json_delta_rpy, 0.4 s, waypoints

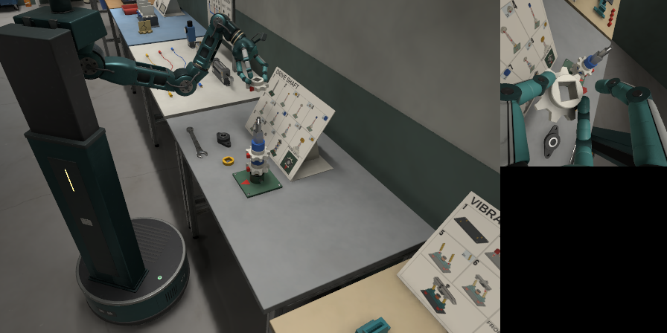R 246 -542 315, -68 -42 -60, -61 78 15, 45, tips 0 -52 153, 24 14 153, -11 6 154. Base. Camera -900 -857 839, 76 21 -62, 27 -96 1

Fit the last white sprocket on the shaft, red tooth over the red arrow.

{"arm": {"position": {"x": -140.3, "y": -43.8, "z": 17.8}, "rotation": {"roll": 0.9, "pitch": 1.0, "yaw": -20.0}, "grip": 0.20, "thumb": {"thumb_x": 0.0, "thumb_y": 8.7, "thumb_z": -0.7}, "index": {"index_x": 0.2, "index_y": 0.1, "index_z": 0.0}, "middle": {"middle_x": 5.9, "middle_y": -4.1, "middle_z": -3.0}}, "base": {"forward": 0.3, "left": 0.0, "turn_left": 0.0}}
